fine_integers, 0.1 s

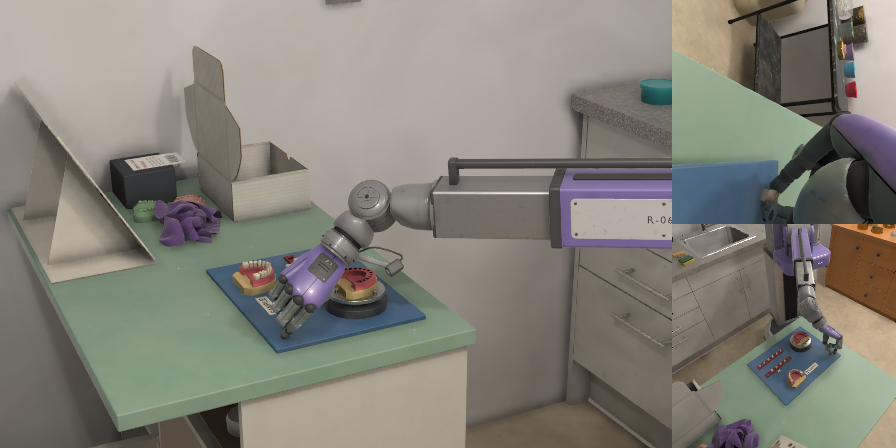R 771 -218 25, 50 -28 -82, 49 87 0, 0, tips 15 38 123, 20 59 122, 6 37 87, -9 31 78, -19 32 71. Base. Camera 889 1336 812, -12 -92 -37, -99 14 -2
77056,-21790,2544,6426,24583,-2040,0,1468,3827,12265,1958,5937,12157,610,3658,8697,-859,3146,7803,-1860,3195,7064,0,0,0

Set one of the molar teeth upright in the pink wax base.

77129,-21782,3052,6426,24582,-2040,0,1570,4463,12067,1961,5446,12021,612,3627,8718,-861,3140,7743,-1831,3218,7119,-16,13,0
